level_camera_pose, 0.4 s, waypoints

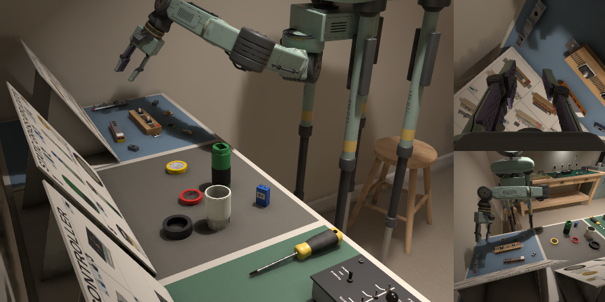R -317 413 1368, -60 80 -2, 76 55 -35, 38. Camera 1404, 0 45 89, 100 0 0
R421603592440580498576555465038

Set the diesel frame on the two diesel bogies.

R413607600454589495563529428038
